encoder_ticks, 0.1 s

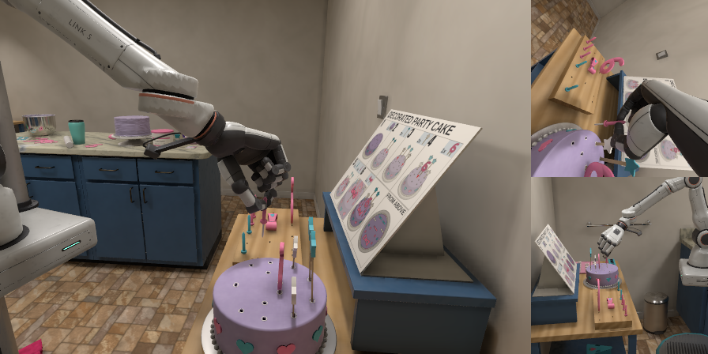R joints -9 10 115 -101 -39 53, 642 206 1068, 51 0 -86, 12 99 7, 0, tips 24 52 154, 26 78 157, 9 62 100, -14 58 89, -30 56 80. Torso joints 571. Camera 827 -351 1306, -32 91 -28, 94 33 2
1947,2166,3358,897,1605,2652,0,24,52,154,26,78,157,9,62,100,-14,58,89,-30,56,80,571

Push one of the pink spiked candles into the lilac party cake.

2027,2228,3295,917,1461,2599,0,24,54,154,26,76,156,9,62,100,-14,58,89,-30,57,81,571
